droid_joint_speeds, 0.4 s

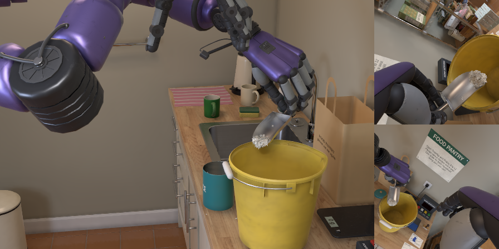R joints 83 40 -48 116 62 -111 58, 714 -281 657, 0 0 -100, 100 0 0, 168, tips 26 -18 216, 37 182 218, 7 183 219, -22 184 213, -49 181 180. L joints 89 13 -97 62 75 -38 -13, 1038 16 370, 41 16 -90, -46 89 -5, 11, tips 26 -62 217, 36 -100 219, 7 -99 218, -22 -96 212, -49 -99 191. Torso joints 789. Camera 551 -1501 945, 11 92 -37, 99 -12 -1

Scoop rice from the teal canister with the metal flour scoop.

[0.00, 0.00, 0.00, 0.00, 0.00, 0.00, 0.00, 0.00, 0.000, 0.000, 0.000, 0.000, 0.000, 0.000, 0.000, 0.000, 0.000, 0.000, 0.000, 0.000, 0.000, 0.000, 0.000, 0.01, 0.04, -0.12, 0.33, -0.65, 0.22, 0.10, 1.00, 0.000, 0.000, 0.000, 0.000, 0.000, 0.000, 0.000, 0.000, 0.000, 0.000, 0.000, 0.000, 0.000, 0.000, 0.000, 0.000]
